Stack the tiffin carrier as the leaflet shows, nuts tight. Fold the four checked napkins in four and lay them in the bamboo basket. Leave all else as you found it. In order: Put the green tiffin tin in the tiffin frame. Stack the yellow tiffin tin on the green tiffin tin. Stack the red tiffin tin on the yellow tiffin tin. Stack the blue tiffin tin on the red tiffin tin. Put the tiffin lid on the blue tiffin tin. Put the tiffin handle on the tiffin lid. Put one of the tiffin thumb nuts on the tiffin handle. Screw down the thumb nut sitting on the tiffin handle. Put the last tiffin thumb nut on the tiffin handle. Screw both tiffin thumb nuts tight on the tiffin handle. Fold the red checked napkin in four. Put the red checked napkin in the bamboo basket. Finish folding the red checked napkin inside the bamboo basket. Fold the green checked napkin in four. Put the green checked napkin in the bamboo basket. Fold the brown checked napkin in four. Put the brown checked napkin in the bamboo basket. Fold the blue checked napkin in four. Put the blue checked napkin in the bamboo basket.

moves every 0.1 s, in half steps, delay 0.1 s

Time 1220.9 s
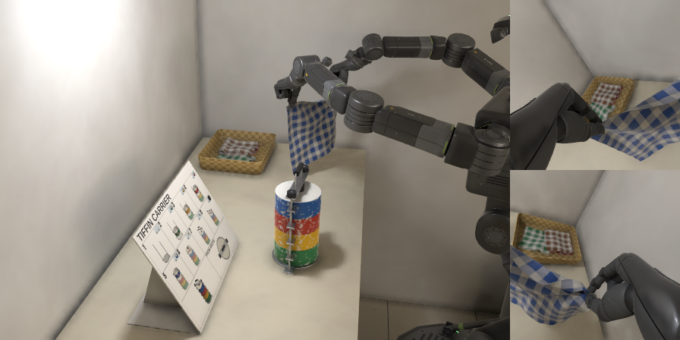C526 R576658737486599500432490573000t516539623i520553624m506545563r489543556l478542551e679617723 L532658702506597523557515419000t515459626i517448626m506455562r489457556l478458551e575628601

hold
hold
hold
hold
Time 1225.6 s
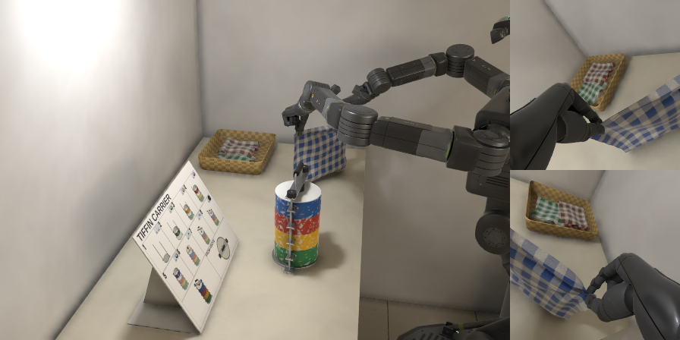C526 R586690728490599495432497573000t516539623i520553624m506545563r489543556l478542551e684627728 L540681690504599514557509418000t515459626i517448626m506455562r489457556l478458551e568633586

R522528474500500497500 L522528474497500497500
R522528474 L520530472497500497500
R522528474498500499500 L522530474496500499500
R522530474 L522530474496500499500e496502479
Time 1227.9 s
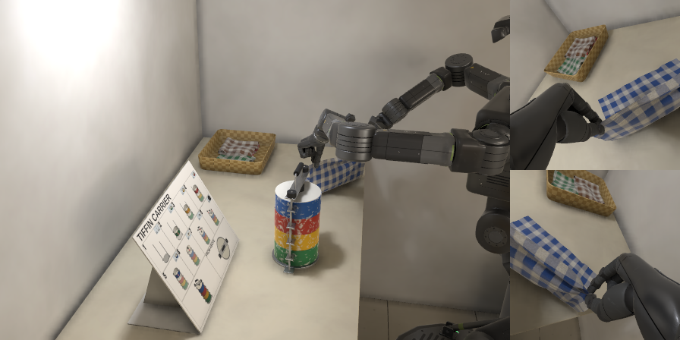C526 R599712711492599493433500574000t516539623i520553624m506545563r489543556l478542551e685637730 L552703675509599506557500418000t515459626i517448626m506455562r489457556l478458551e565639574

R504520485500508500500 L497506497
R502520488500508500500 L497506497500504500500
R499516492500506500500 L497506500
R498514496500506500500 L495508503500502500500
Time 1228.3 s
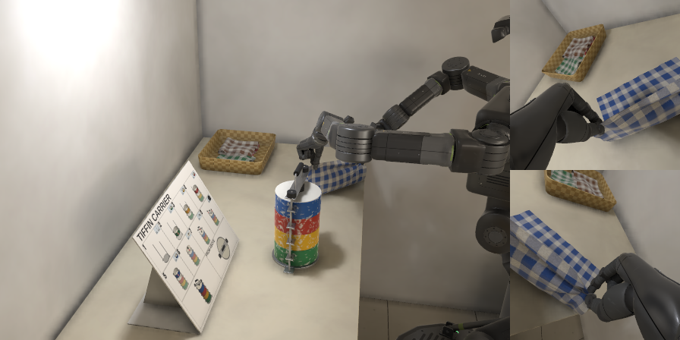C526 R599717708492599493436500577000t516539623i520553624m506545563r489543556l478542551e683640729 L551705674509599506555500416000t515459626i517448626m506455562r489457556l478458551e565640574

R496512502500506500500 L490506515500502500500
R494512508500506500500 L481506526
R491510511500506500500 L477506535500502500500
R491510511500506500500 L476508539
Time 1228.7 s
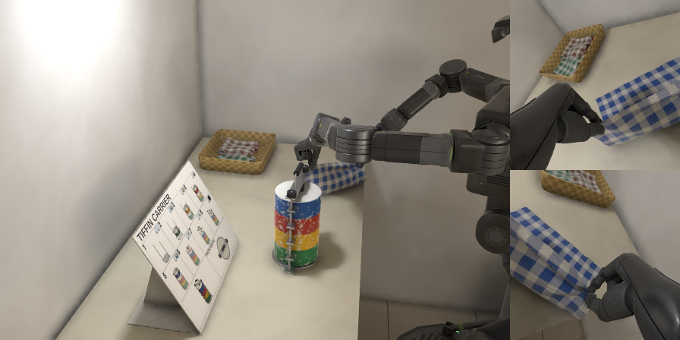C526 R598720709492599494439500579000t516539623i520553624m506545563r489543556l478542551e681642728 L548706678509599505554500416000t515459626i517448626m506455562r489457556l478458551e566642579

R491510511500506500500 L477512538502502501500
R491510514500506500500 L479516535502502501500
R491510514500506500500 L479520532502502501500
R493510512502506501500e488502495 L480526530500502500500
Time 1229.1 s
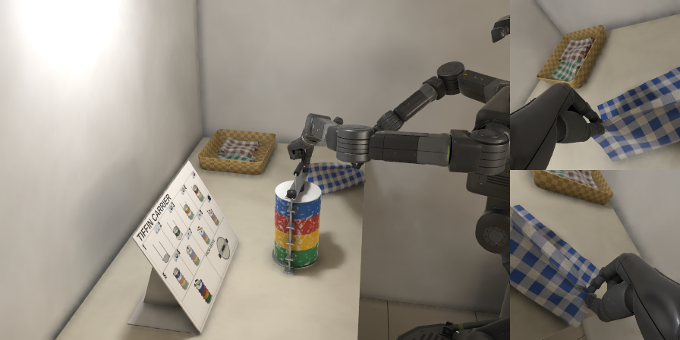C526 R596722712492599494443500582000t516539623i520553624m506545563r489543556l478542551e679644728 L544709686509599506553500415000t515459626i517448626m506455562r489457556l478458551e568646587

R494510511502506501500 L482528529e517522545
R494510511 L484528526
R494508511500504500500 L485524524
R495510509500504500500 L488530521
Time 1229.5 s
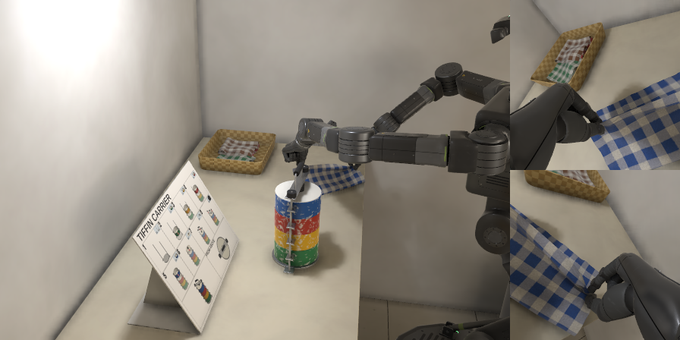C526 R594725714491599494445500584000t516539623i520553624m506545563r489543556l478542551e678644727 L540715691510599505552500415000t515459626i517448626m506455562r489457556l478458551e572651596

R496510507500504500500 L489530520
R496510507500504500500 L489528517
R498508506 L491526514
R497506503 L494522511
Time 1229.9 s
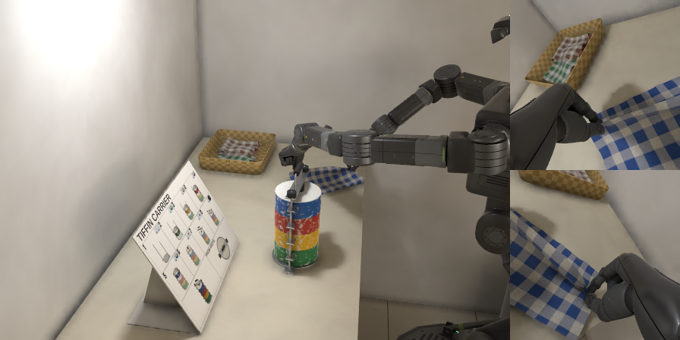C526 R593727716491599494448500585000t516539623i520553624m506545563r489543556l478542551e677646726 L537721696510599505552499415000t515459626i517448626m506455562r489457556l478458551e576656602

L496516507
R500502500 L499510504
R500500497500502500500
hold
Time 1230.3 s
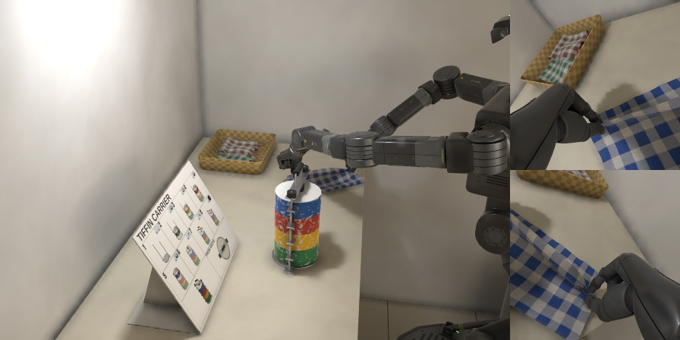C526 R593728717491599494448500585000t516539623i520553624m506545563r489543556l478542551e676647726 L536725697510599505552500415000t515459626i517448626m506455562r489457556l478458551e578659606

hold
R501498498
hold
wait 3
L499498502503500503500
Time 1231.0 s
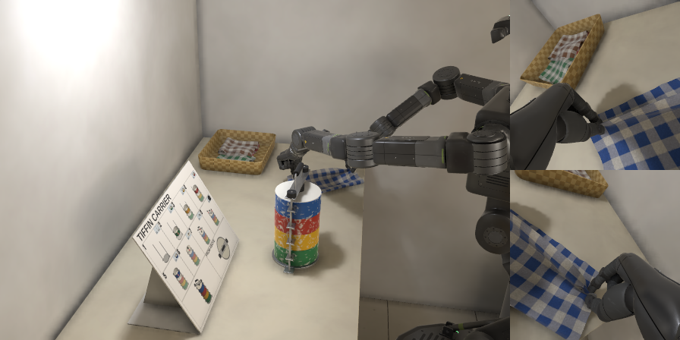C526 R593728717491599494449500586000t516539623i520553624m506545563r489543556l478542551e676647726 L536725697509599506552500415000t515459626i517448626m506455562r489457556l478458551e578659606

L495498506506500502500
R500500497 L495498512510498503500
R500500497500502500500 L494498513512498502500
R498502496 L497500513513498503500
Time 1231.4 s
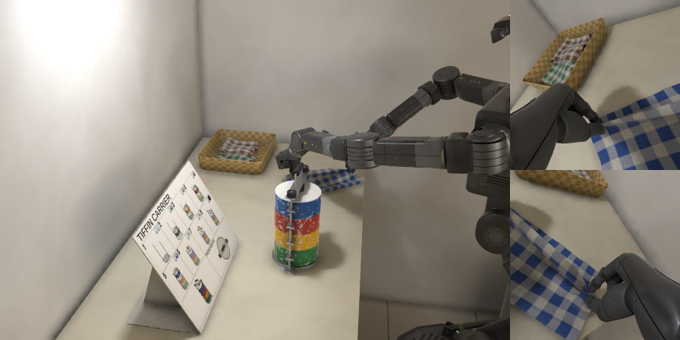C526 R593729716491599494449500586000t516539623i520553624m506545563r489543556l478542551e676647726 L535725700508599511553505415000t515459626i517448626m506455562r489457556l478458551e579660606

R498502496 L495504512513498503500
R500504497500502500500 L497510510515498504500
R498506499 L496514507513496506500
R498506499502504501500 L499516504510496503500
